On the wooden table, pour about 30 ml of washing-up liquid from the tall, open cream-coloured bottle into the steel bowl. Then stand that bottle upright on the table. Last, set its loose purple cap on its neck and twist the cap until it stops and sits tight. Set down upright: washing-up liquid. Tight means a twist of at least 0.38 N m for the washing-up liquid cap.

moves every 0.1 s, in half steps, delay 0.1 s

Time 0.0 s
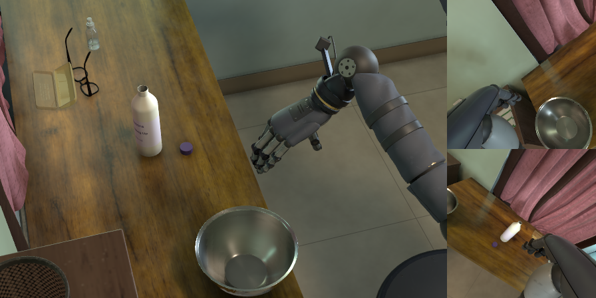C548 R536750592500600500404500473096t515488623i521606624m504606625r487607622l472604602e614744639 L524760480500600500596500527096t515512623i521394624m504394625r487393622l472396602e592742425

hold
R500504500 L500504500
R500516500e500516500 L500516500e500516500
R500532500e500532500 L500532500e500534500
R500546500e500546500 L500546500e499544498
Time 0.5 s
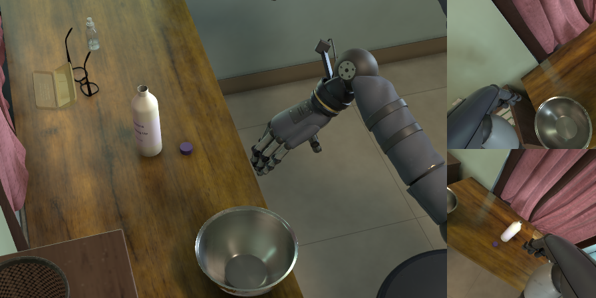C548 R536754592500600500404500473096t515488623i521606624m504606625r487607622l472604602e614748639 L524764480500600500596500527096t515512623i521394624m504394625r487393622l472396602e592745425

R500550500e498552501 L500550500e500546497
R500548500e498548501 L502548499e500546497
R502542499e500540500 L502542499e500542500
R502538499e500540500 L500538500e500540500
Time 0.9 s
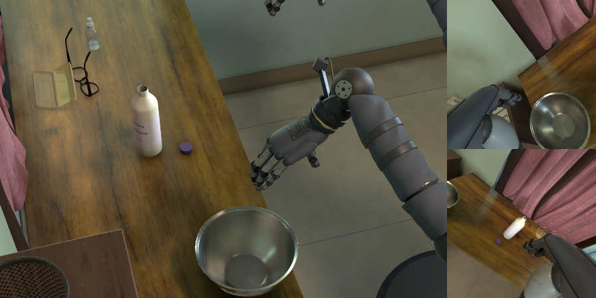C548 R536763592500600500404500473096t515488623i521606624m504606625r487607622l472604602e614756639 L524774480500600500596500527096t515512623i521394624m504394625r487393622l472396602e592753425

R500538500e500540500 L500538500e500540500
R500540500e500538500 L500538500e500540500
R500538500e500538500 L500538500e500538500
R502530499e502530499 L500530500e501532502
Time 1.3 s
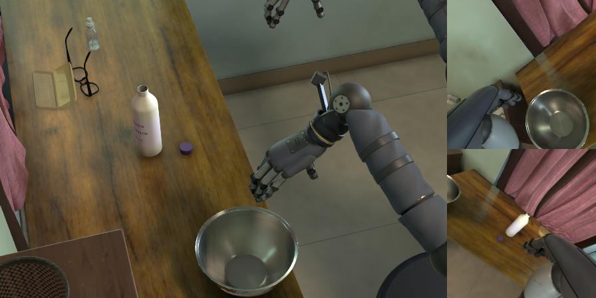C548 R536773592500600500404500473096t515488623i521606624m504606625r487607622l472604602e614767639 L524783480500600500596500527096t515512623i521394624m504394625r487393622l472396602e592764425

R500516500e502516496 L502516499e501522504
hold
hold
L500500500
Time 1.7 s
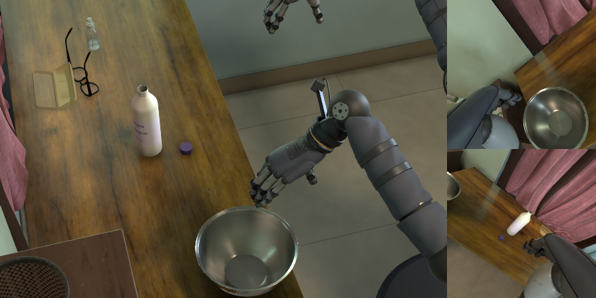C548 R536775592500600500404500473096t515488623i521606624m504606625r487607622l472604602e614769638 L524785480500600500596500527096t515512623i521394624m504394625r487393622l472396602e592767425

hold
hold
R493506501494502502500 L505490490
R483514502487506503500 L512476477
R466528503477514507500 L517456459e521474472
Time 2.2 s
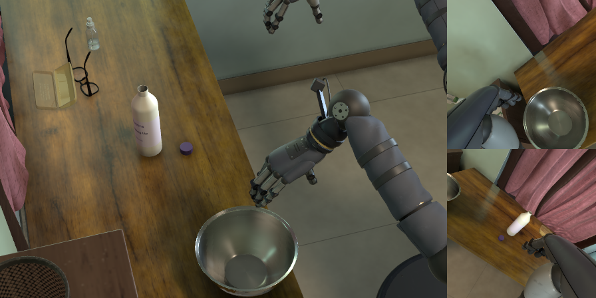C548 R535775592499600499404499474096t515488623i521606624m504606625r487607622l472604602e614770639 L524784479500600500596500527096t515512623i521394624m504394625r487393622l472396602e593766425

R450540506467520510500 L523440444e536456462
R438548508458522512500 L523442446e534460466
R433554508454524513500 L519456460
R430558507454524513500 L510476478
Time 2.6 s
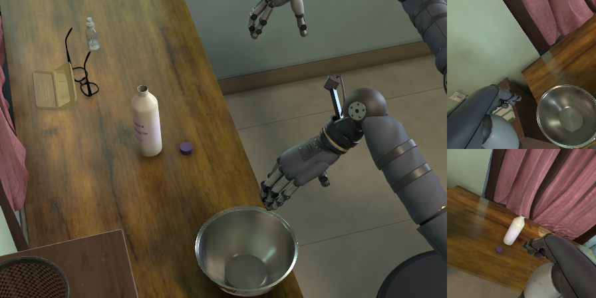C548 R525783592491597475401488488096t515488623i521606624m504606625r487607622l472604602e610785640 L529773469500600500596500527096t515512623i521394624m504394625r487393622l472396602e599759418

R430558507454524513500
R431556506454526513500
R434558506454526513500
R433558505454526513500
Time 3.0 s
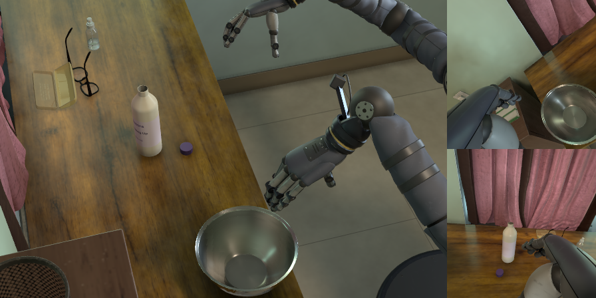C548 R509794593475581446403479512096t515488623i521606624m504606625r487607622l472604602e605810637 L530770466500600500596500527096t515512623i521394624m504394625r487393622l472396602e600758416

R433558505454526513500
R432558503454526513500
R432558503454526513500
R433560502454526513500
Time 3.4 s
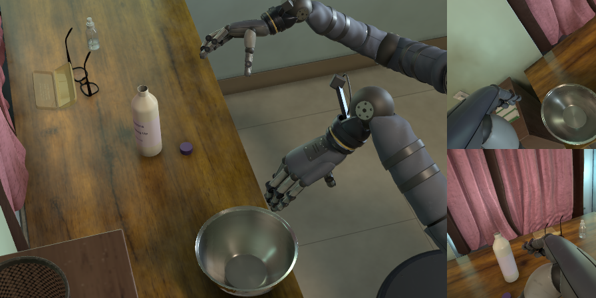C548 R493806593457555428410479538096t515488623i521606624m504606625r487607622l472604602e603829628 L530770466500600500596500527096t515512623i521394624m504394625r487393622l472396602e600758416

R433560502452526515500
R432560500452526515500
R429562497454526513500
R429568487459522511500
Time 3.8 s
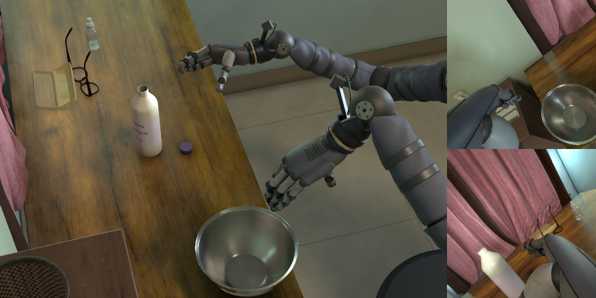C548 R478818593439522424421489560096t515488623i521606624m504606625r487607622l472604602e599846613 L530770466500600500596500527096t515512623i521394624m504394625r487393622l472396602e600758416

R430572476468518509500
R444562472481512506500
R464544476
R481524487
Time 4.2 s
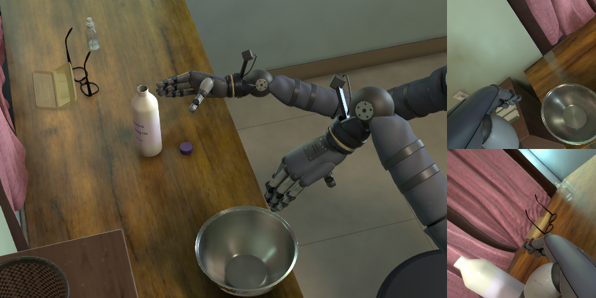C548 R463832588429500430430500571096t515488623i521606624m504606625r487607622l472604602e592852596 L530770466500600500596500527096t515512623i521394624m504394625r487393622l472396602e600758416

hold
hold
hold
R487498485t500501501i500499501m500498500r500498500l500499501
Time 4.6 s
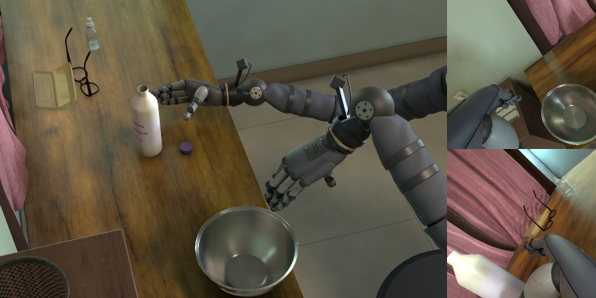C548 R461835587428500430430500572096t515488623i521606624m504606625r487607622l472604602e590852595 L530770466500600500596500527096t515512623i521394624m504394625r487393622l472396602e600758416

R471498469t500505501i500495501m500495500r500495500l500497502
R455500454t500504501
R449500446t500508501i500493501m500495500r500495500
R450498451t500507500i500494500m500495500r500495500l500497502
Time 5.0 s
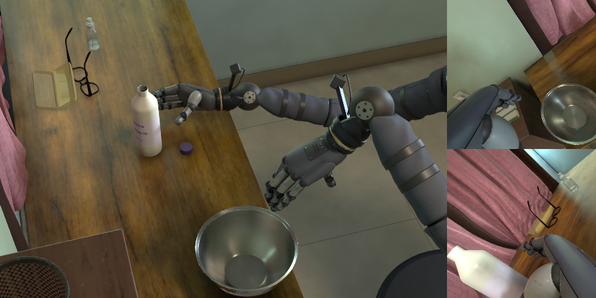C548 R455835581429500430430500571095t515492624i521601625m504602625r488602622l472602604e585850590 L530770466500600500596500527096t515512623i521394624m504394625r487393622l472396602e600758416

R459500459t500506500i500495500m500495500r500495500l500496502
R466500469t500505500i500496500m500495500r500495500
R472500474t500506500i500495500m500495500r500495500
R476498478t500506500i500495500m500495500r500495500l501498501
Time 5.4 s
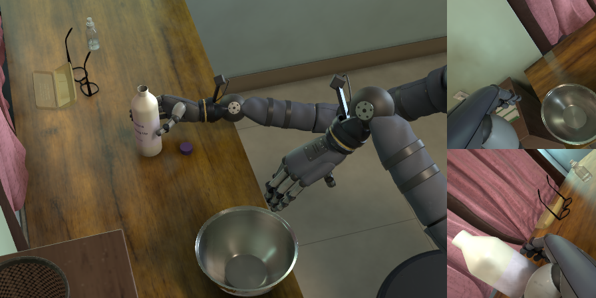C548 R445835571429500430430500571080t515500624i521594625m504596625r488596622l472598606e575844583 L530770466500600500596500527096t515512623i521394624m504394625r487393622l472396602e600758416

R479500481t500506500i500496500m500495500r500495500
R488500489t500506500i500495500m500495500r500495500l500498501
Rt500505500i500495500m500495500r500495500l500496502e497494505
R500500500t500505500i500495500m500495500r500495500
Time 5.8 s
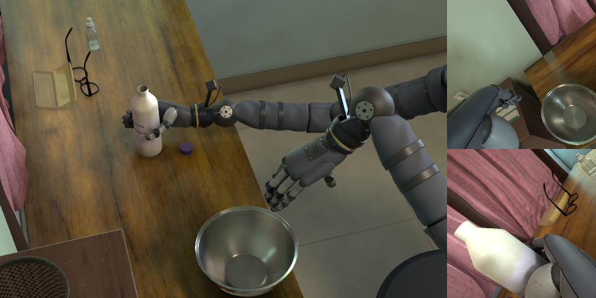C548 R442835567428500430430500572066t515507624i521588625m504590625r488590622l472596607e572841582 L530770466500600500596500527096t515512623i521394624m504394625r487393622l472396602e600758416

Rt500504500i500495500m500495500r500495500l500496502
Rt500504500i500495500m500495500r500495500l500496501
Rt500499500i500495500m500495500r500495500l500496501
Ri500495500m500495500r500495500l500495500
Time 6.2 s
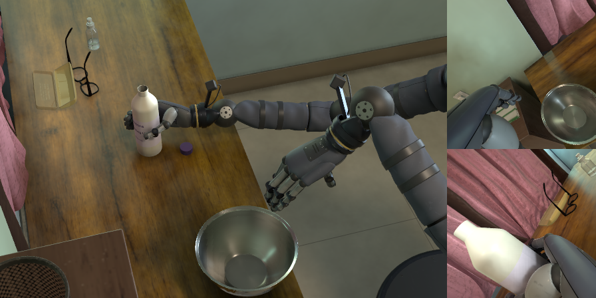C548 R442835567428500430430500572057t515511624i521582625m504584625r488584622l472590609e572841583 L530770466500600500596500527096t515512623i521394624m504394625r487393622l472396602e600758416

Ri500495500m500495500r500495500l500503499
Ri500495500m500495500r500495500
Ri500495500m500495500r500495500 L502498499
Ri500495500m500495500r500495500
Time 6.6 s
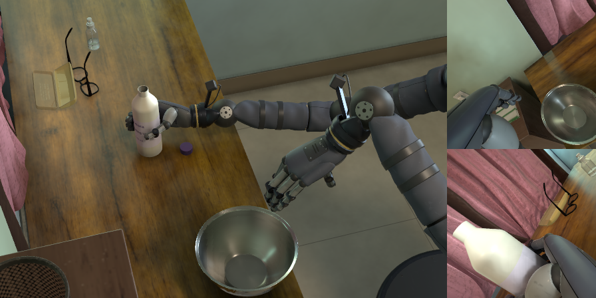C548 R442835567428500430430500572053t515508624i521576625m504578625r488578622l473588609e572841583 L530770466500600500596500527096t515512623i521394624m504394625r487393622l472396602e600758416

Ri500495500m500495500r500495500
Ri500495500m500495500r500495500
Ri500495500m500495500r500495500
Ri500495500m500495500r500495500
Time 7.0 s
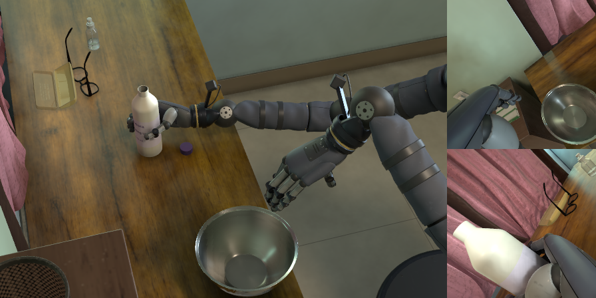C548 R442835567428500430430500572047t515508624i521570626m504571625r488571622l473589609e572841582 L530770466500600500596500527096t515512623i521394624m504394625r487393622l472396602e600758416

Ri501500500m500495500r500495500
Ri500501500m500495500r500495500
Rm500495500r499500500
R500496500m500495500
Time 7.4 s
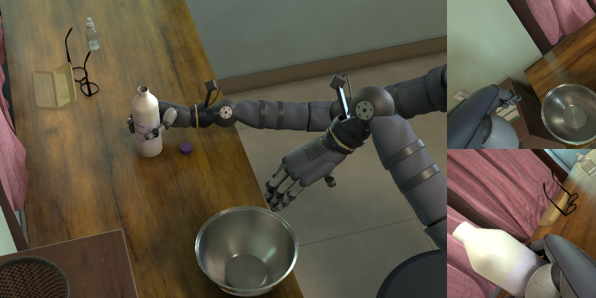C548 R442835567428500430430500572045t515508624i521569626m504566625r488568622l473589609e572841583 L530770466500600500596500527096t515512623i521394624m504394625r487393622l472396602e600758416

R500478500m500495500r500501499
R502460496t500510500i500495499m500499499r500498499
R514456485504502499500t502525497i500487497m500496498r501497499l499500500
R527460479509506498500t503538492i499480494m500494496r500496499l500499500
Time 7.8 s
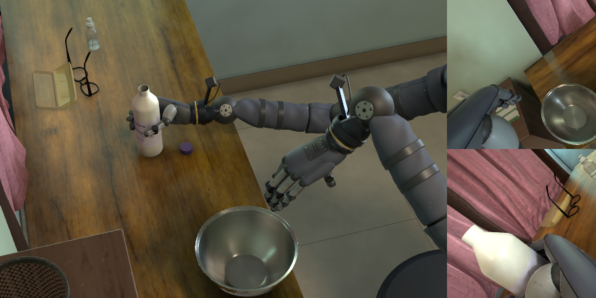C548 R442829566429501430430500571039t515511624i521569625m504562625r487568621l473590609e573843577 L530770466500600500596500527096t515512623i521394624m504394625r487393622l472396602e600758416

R533462477511508498500t504536491i499480494m500491496r500496499l500498501
R550470460519512497500t502531492i499480494m500491496r500495499e527538411
R571480442526516496500i500481494e546548403
R585488430530518495500r501495499l501499500e559552421
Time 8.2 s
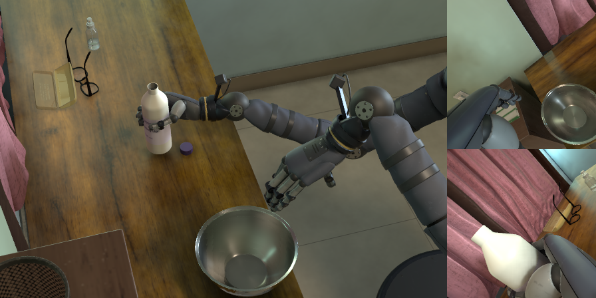C548 R449823561425508435434494575028t516521622i520566624m504560624r487566621l472588610e576849564 L530770466500600500596500527096t515512623i521394624m504394625r487393622l472396602e600758416

R588488427533518495500l501499500e561546442 L502500499
R588488425532518494500e559538458
R587488423532518494500t502528493i500482495r500495499l501498500e554532474
R587488420533516495500e548528488
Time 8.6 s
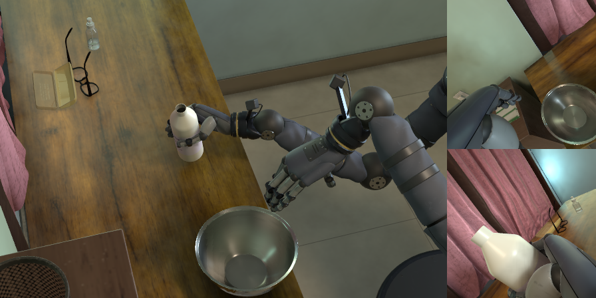C548 R468822547417525450445479581028t515520622i520566624m504560624r488565621l473587610e590859550 L530770466500600500596500527096t515512623i521394624m504394625r487393622l472396602e600758416

R587490420534516494500l500499500e540522500
R587490420533516493500e525516510
R587490420532516494500r500494498l499500500e510510518
R587492420533516495500e497502521
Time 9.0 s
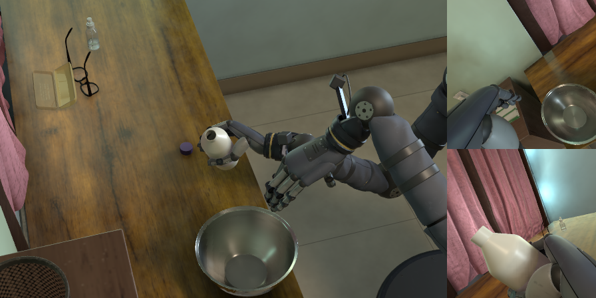C548 R487820532413538470455462581028t515520622i521566624m504560624r487565621l473586610e598864549 L530770466500600500596500527096t515512623i521394624m504394625r487393622l472396602e600758416

R584492420534516494500e483492517
R583494421533516493500e468484509
R581496423532516491500e466480495
R567498437528512492500e480484477
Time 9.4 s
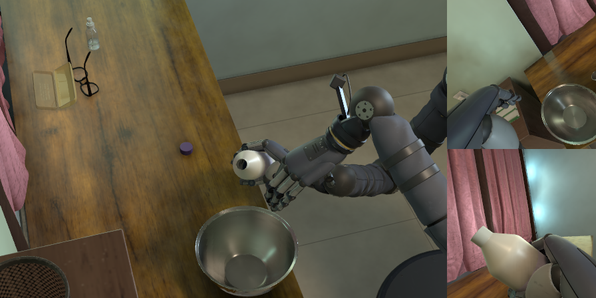C548 R506819518411545492465445576028t515520622i521566624m504560624r487565621l472585610e596863552 L530770466500600500596500527096t515512623i521394624m504394625r487393622l472396602e600758416

R548498454522508495500e495492473
R528500471515504495500
hold
hold
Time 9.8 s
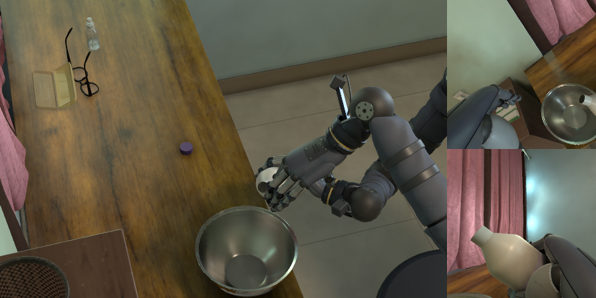C548 R517819508412548505469436570028t516520622i521566624m504560624r487565621l472585610e594861547 L530770466500600500596500527096t515512623i521394624m504394625r487393622l472396602e600758416

hold
R495498494506498495500
R488496489515500490500
R485494489524500488500
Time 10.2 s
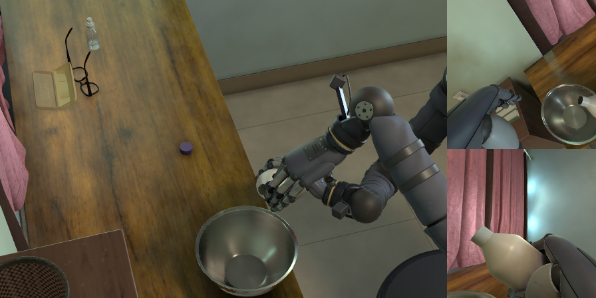C548 R516819507413550507467434567028t516520622i521566624m504560624r487565621l472585610e592860546 L530770466500600500596500527096t515512623i521394624m504394625r487393622l472396602e600758416

R489494493528500484500t501528493r501494498
R494494500530500482500
R501496504528498484500
R504496505524498488500
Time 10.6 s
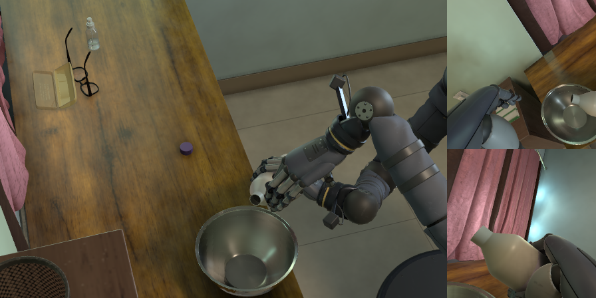C548 R514818507419556517461426555028t516520622i521566624m504560624r488565621l472585610e590858545 L530770466500600500596500527096t515512623i521394624m504394625r487393622l472396602e600758416

R504496505516500491500
R503498500509500495500
hold
R501498502502500499500
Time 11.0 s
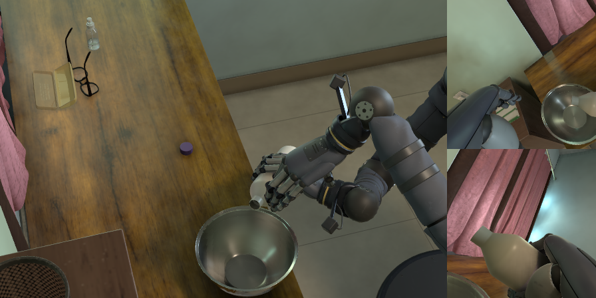C548 R515818508422558523456422545028t516520622i521566624m504560624r488565621l472585610e588857546 L530770466500600500596500527096t515512623i521394624m504394625r487393622l472396602e600758416

R501498502
R501498502503500497500
R501500502515500493500
R501500502525500486500
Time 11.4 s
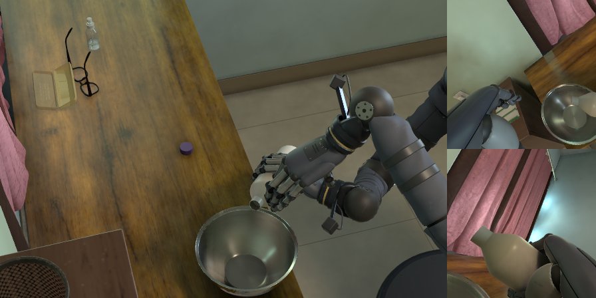C548 R515818508423559525454422543028t516520622i521566624m504560624r488565621l472585610e588857546 L530770466500600500596500527096t515512623i521394624m504394625r487393622l472396602e600758416

R503500500519500489500
Re491496505
hold
Rt500528494i499483496r500493498
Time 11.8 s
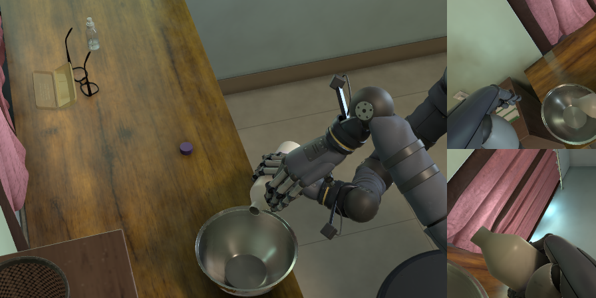C548 R515818508426560531450420534028t516520622i521566624m504560624r488565621l472585610e586856547 L530770466500600500596500527096t515512623i521394624m504394625r487393622l472396602e600758416

R500498500
R500494500503500497500
R500492500507500496500
Rt503534491i500479494m501490497r501497499
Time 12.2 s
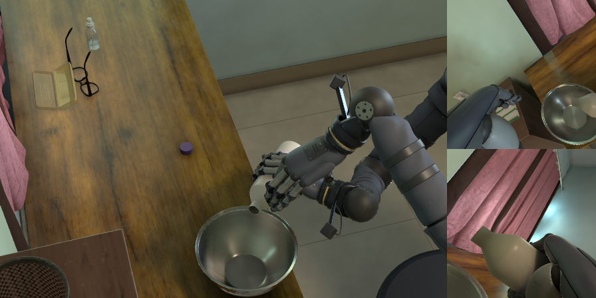C548 R515818508426560532450420534029t515519623i520566624m504560624r487564621l472585610e586856546 L530770466500600500596500527096t515512623i521394624m504394625r487393622l472396602e600758416

hold
R503498500
hold
hold
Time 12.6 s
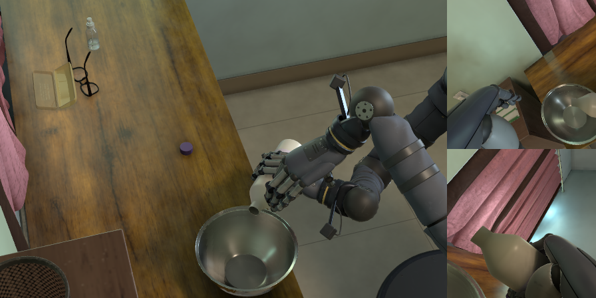C548 R515817508427560533449420532028t515520622i520566624m504559625r488565621l472585610e586856546 L530770466500600500596500527096t515512623i521394624m504394625r487393622l472396602e600758416

hold
R500494500503500497500
R500492500506500495500
hold
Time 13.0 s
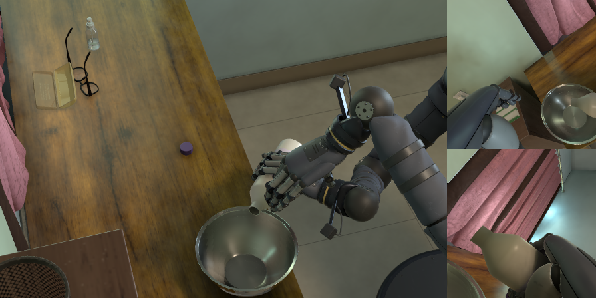C548 R515817508427560534449420531028t515520622i520566624m504559625r488565621l472585610e586855546 L530770466500600500596500527096t515512623i521394624m504394625r487393622l472396602e600758416

hold
hold
R502496499503500500500
R502494499504500499500
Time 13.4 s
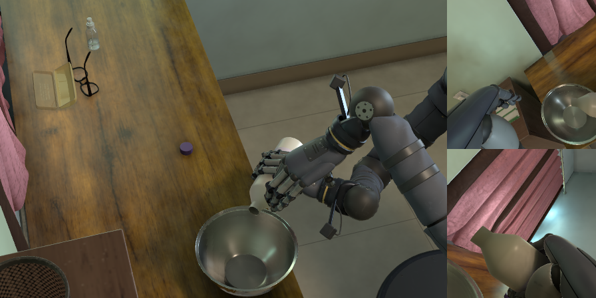C548 R515817509428560535448420530028t515520622i520566624m504559625r488565621l472585610e585855546 L530770466500600500596500527096t515512623i521394624m504394625r487393622l472396602e600758416

R500492500506500498500
R500494500505500496500
hold
hold
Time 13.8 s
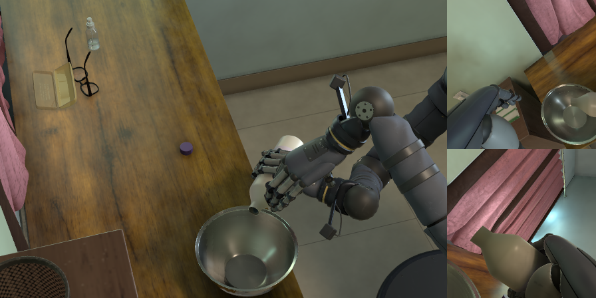C548 R515816508429560537447420527028t515520622i520566624m504559625r488565621l472585610e584854546 L530770466500600500596500527096t515512623i521394624m504394625r487393622l472396602e600758416

hold
R503496500503500497500
R503492500507500496500
hold
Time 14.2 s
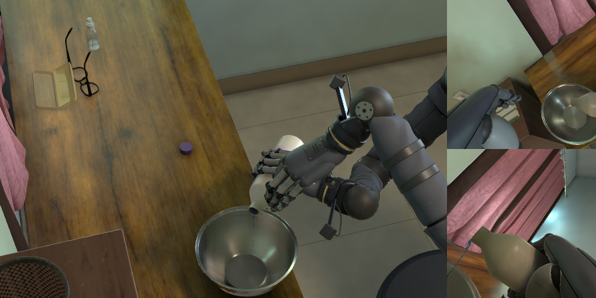C548 R515816509430560538446420526028t515520622i520566624m504559625r488565621l472585610e584854545 L530770466500600500596500527096t515512623i521394624m504394625r487393622l472396602e600758416

hold
R500498500
hold
hold
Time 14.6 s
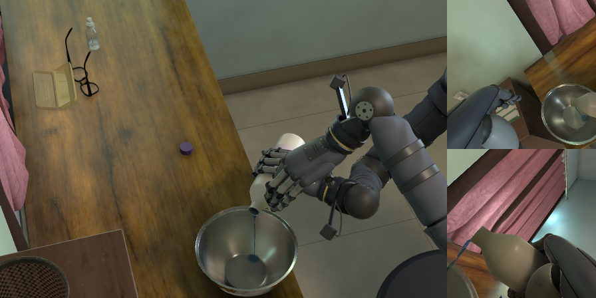C548 R515815509430560539445420525028t515520622i520566624m504559625r488565621l472585610e584854545 L530770466500600500596500527096t515512623i521394624m504394625r487393622l472396602e600758416

hold
hold
hold
hold
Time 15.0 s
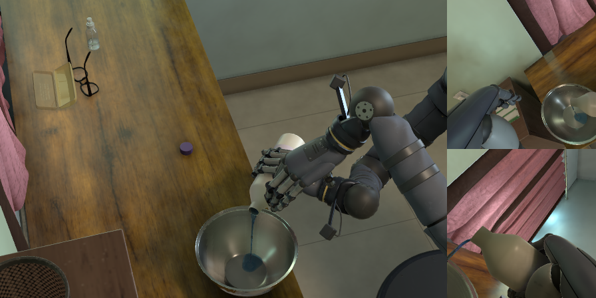C548 R515815509430560539445420525028t515520622i520566624m504559625r488565621l472585610e584854545 L530770466500600500596500527096t515512623i521394624m504394625r487393622l472396602e600758416

hold
hold
hold
hold
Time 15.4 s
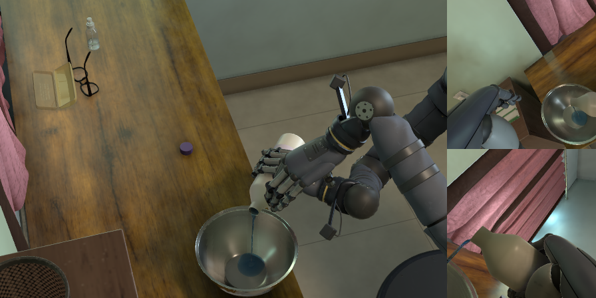C548 R515815509430560539445420525028t515520622i520566624m504559625r488565621l472585610e584854545 L530770466500600500596500527096t515512623i521394624m504394625r487393622l472396602e600758416

hold
hold
hold
hold
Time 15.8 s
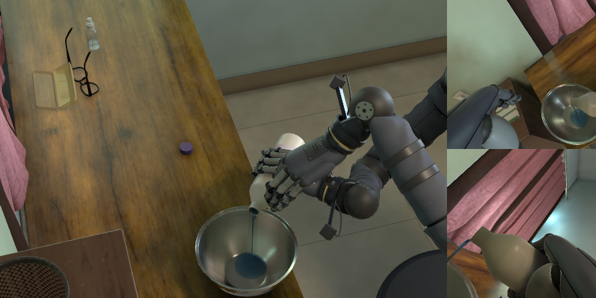C548 R515815509430560539445420525028t515520622i520566624m504559625r488565621l472585610e584854545 L530770466500600500596500527096t515512623i521394624m504394625r487393622l472396602e600758416

hold
hold
hold
hold
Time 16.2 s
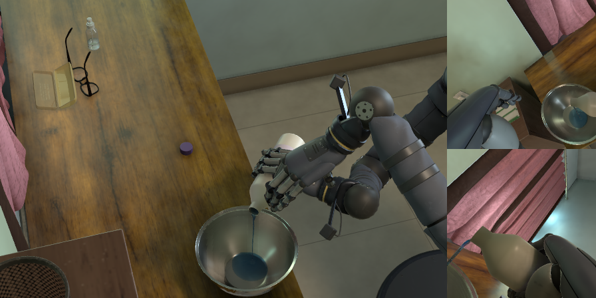C548 R515815509430560539445420525028t515520622i520566624m504559625r488565621l472585610e584854545 L530770466500600500596500527096t515512623i521394624m504394625r487393622l472396602e600758416

hold
hold
hold
hold
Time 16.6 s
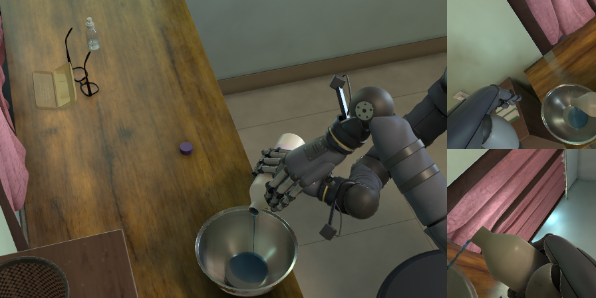C548 R515815509430560539445420525028t515520622i520566624m504559625r488565621l472585610e584854545 L530770466500600500596500527096t515512623i521394624m504394625r487393622l472396602e600758416

hold
hold
hold
hold
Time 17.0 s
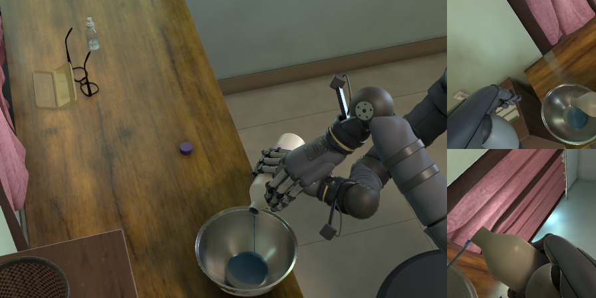C548 R515815509430560539445420525028t515520622i520566624m504559625r488565621l472585610e584854545 L530770466500600500596500527096t515512623i521394624m504394625r487393622l472396602e600758416

hold
hold
hold
hold
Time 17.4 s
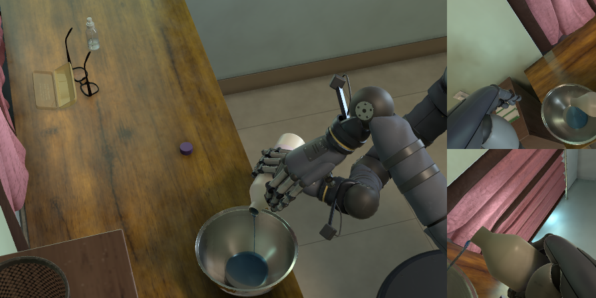C548 R515815509430560539445420525028t515520622i520566624m504559625r488565621l472585610e584854545 L530770466500600500596500527096t515512623i521394624m504394625r487393622l472396602e600758416

R500504500494500502500
R501510502487500506500
R503514500478500511500
R502512499473500515500
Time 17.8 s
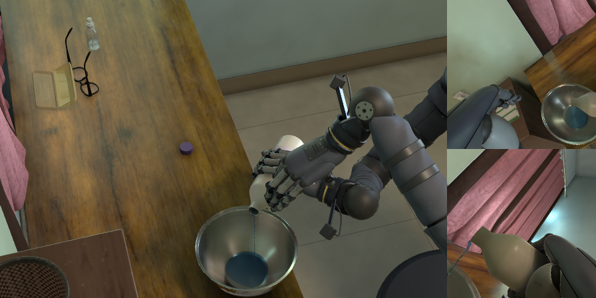C548 R515816508429560536447420528028t515520622i520566624m504559625r488565621l472585610e585855546 L530770466500600500596500527096t515512623i521394624m504394625r487393622l472396602e600758416

R500506497470500515500
R500502497470500515500
R500500497476500512500
R499500498485500507500
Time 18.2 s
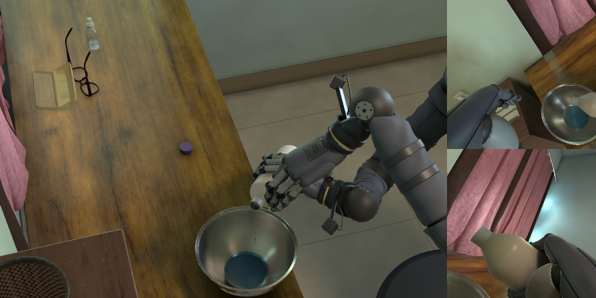C548 R515818508422558523456423546028t515520622i520566624m504559625r488565621l472585610e588857546 L530770466500600500596500527096t515512623i521394624m504394625r487393622l472396602e600758416

R499498498493500504500
hold
hold
hold
